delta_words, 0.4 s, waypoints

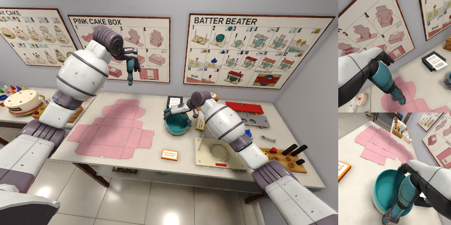R 53 672 547, 0 100 0, -93 0 36, 119, tips 22 -29 144, 30 142 146, 6 142 147. L -199 400 665, 0 100 0, -12 0 -99, 119, tips 21 13 152, 30 -130 154, 6 -130 154. Base. Camera 748, 0 73 68, 100 0 0

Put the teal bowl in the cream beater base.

R right 1 up 38 tipaway 0t499510504i499488504m500493502 L right 0 B500500500
